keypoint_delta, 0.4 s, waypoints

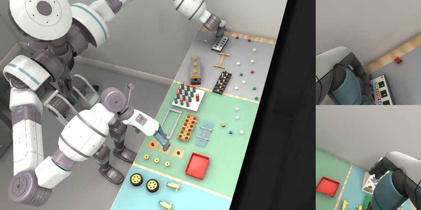R -183 1151 640, 0 100 0, 84 0 -54, 119, tips 21 -14 152, 30 130 154, 6 130 155. L 203 1535 1567, 1 100 1, -36 1 -93, 0, tips 24 -47 133, 27 -67 135, 9 -56 79. Base. Camera 1558, -11 82 57, 99 14 0

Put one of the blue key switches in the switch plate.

R502499501500500500500500500 L502485497497500499497500499t500501500i500499500m500500500 B500500500
